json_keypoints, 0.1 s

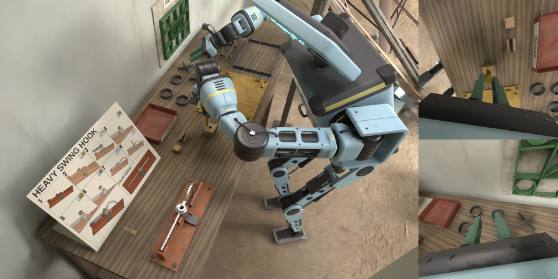R 514 -441 168, 81 -7 -58, -8 -100 0, 30. L 493 -74 155, -1 1 -100, 59 -81 -1, 18. Base. Camera 604 755 1001, -9 -63 -77, -99 14 1
{"right": {"points": [416.0, -432.5, 237.8, 515.6, -415.8, 168.3, 511.5, -465.4, 168.3]}, "left": {"points": [494.0, -75.0, 274.8, 504.3, -89.8, 154.7, 481.8, -59.1, 155.0]}, "base": [0.0, 0.0, 0.000]}

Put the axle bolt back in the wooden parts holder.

{"right": {"points": [416.1, -432.4, 237.6, 515.7, -415.6, 168.2, 511.6, -465.2, 168.1]}, "left": {"points": [480.5, -96.6, 264.5, 485.0, -104.4, 144.4, 474.5, -87.3, 144.6]}, "base": [0.0, 0.1, 0.000]}
